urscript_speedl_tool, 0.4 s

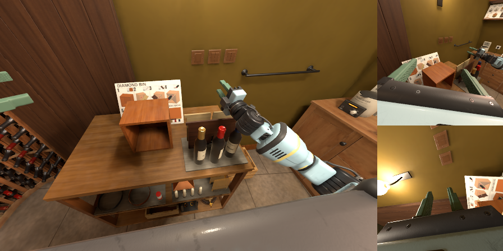R 144 256 523, -33 -19 92, -12 98 16, 36. L -401 132 268, 56 11 82, 80 18 -57, 110. Base. Camera 616, 0 68 73, 100 0 0

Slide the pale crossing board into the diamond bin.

speedl(in_tool([-0.007, 0.073, 0.042, -1.02, 0.05, 0.36]), a=5) # right
rq_move(171) # right
speedl(in_tool([0.000, 0.000, 0.000, 0.00, 0.00, 0.00]), a=5) # left
rq_move(0) # left
set_base([0.000, 0.000, 0.000])
